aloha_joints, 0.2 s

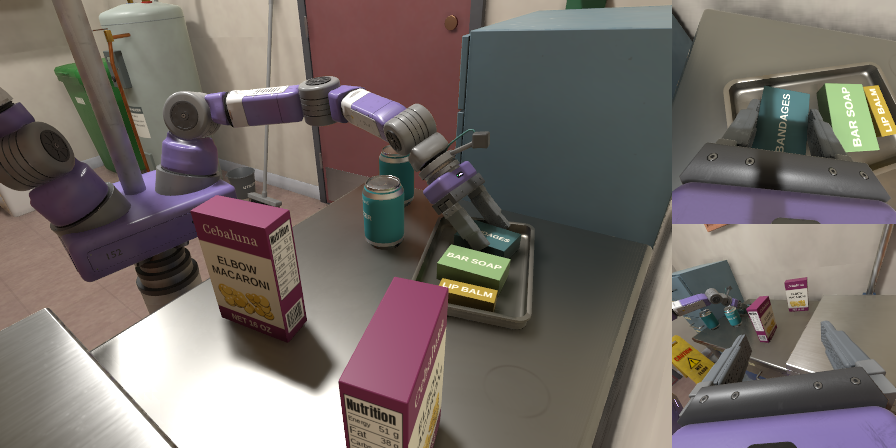R joints 33 -6 -20 120 69 77 52, 373 -339 273, 78 61 -18, 62 -79 0, 94. L joints 43 72 72 61 75 -45 28, 737 351 35, 73 6 -68, 8 -100 0, 63. Torso joints 95. Camera 1036 -208 413, -68 54 -50, 65 75 -9
[0.759, 1.256, 1.253, 1.073, 1.307, -0.788, 0.492, 0.67, 0.570, -0.103, -0.348, 2.092, 1.212, 1.339, 0.908, 1.00, 0.095]

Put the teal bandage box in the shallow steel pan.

[0.759, 1.256, 1.253, 1.074, 1.306, -0.788, 0.493, 0.79, 0.570, -0.103, -0.348, 2.092, 1.212, 1.339, 0.908, 1.00, 0.095]
